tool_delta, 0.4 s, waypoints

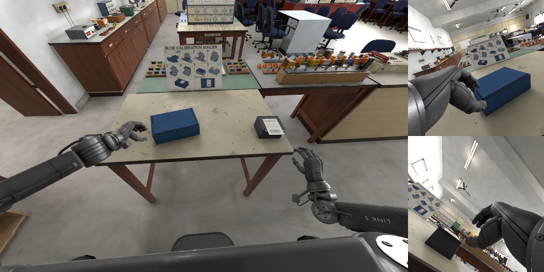R 372 474 294, -5 42 91, -2 -91 42, 29, tips 12 18 105, 18 60 105, 3 60 105, -10 61 102, -24 63 92. L -246 425 368, 41 83 39, 18 34 -92, 30, tips 13 -18 104, 18 -60 105, 3 -61 105, -11 -60 102, -23 -63 92. Base. Head -4 50. Camera 592, 0 77 64, 100 0 0

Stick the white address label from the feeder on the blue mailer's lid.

R498473521500499500501t500500500i500500500m500500500r500500500l500500500 L500500500500500500501t500500500r500500500l500500500 B500500500
